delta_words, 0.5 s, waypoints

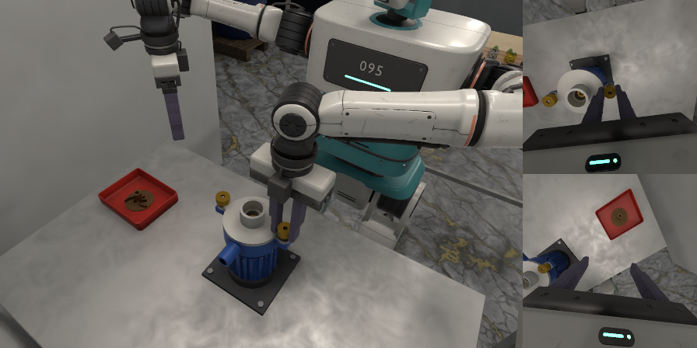R -186 440 630, 0 100 0, -27 0 96, 100. L 55 502 373, 0 100 0, 82 0 -57, 27. Base. Camera 708, 1 69 72, 100 -2 0

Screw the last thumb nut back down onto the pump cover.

R left 1 L left 2 down 2 cw 64 close 27 B499500500
